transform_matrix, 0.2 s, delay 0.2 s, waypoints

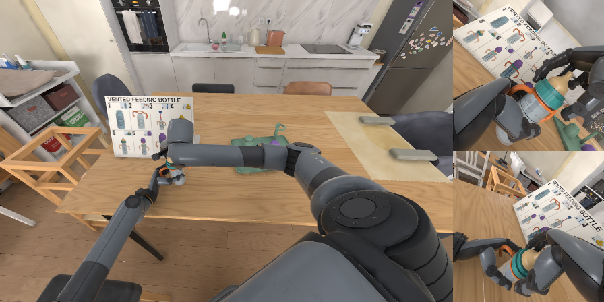R 603 -76 134, -1 -2 -100, 98 21 -1, 66, tips 16 5 123, 27 88 125, 6 88 125, -13 40 65. L 605 -79 67, 2 -99 -12, -100 -2 -1, 45, tips 17 -15 124, 26 -75 125, 6 -77 124, -15 -78 121. Head -30 45. Camera 120 -42 620, 62 -35 -70, -50 -87 0
right matrix: -0.208 0.978 -0.006 0.603 0.978 0.208 -0.016 -0.076 -0.014 -0.010 -1.000 0.134; gripper: 0.066; thumb: 0.016 0.005 0.123; index: 0.027 0.088 0.125; middle: 0.006 0.088 0.125; ring: -0.013 0.040 0.065
left matrix: -0.003 -1.000 0.018 0.605 -0.123 -0.017 -0.992 -0.079 0.992 -0.005 -0.123 0.067; gripper: 0.045; thumb: 0.017 -0.015 0.124; index: 0.026 -0.075 0.125; middle: 0.006 -0.077 0.124; ring: -0.015 -0.078 0.121
head: -0.521 0.780

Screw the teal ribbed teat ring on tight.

right matrix: -0.616 0.788 -0.005 0.604 0.788 0.616 -0.006 -0.076 -0.002 -0.008 -1.000 0.135; thumb: 0.016 0.006 0.123; ring: -0.013 0.040 0.067
left matrix: -0.003 -1.000 0.017 0.605 -0.123 -0.017 -0.992 -0.079 0.992 -0.005 -0.123 0.067; gripper: 0.030; thumb: 0.021 -0.054 0.113; index: 0.025 -0.054 0.119; middle: 0.006 -0.065 0.121; ring: -0.016 -0.073 0.120
head: -0.503 0.780
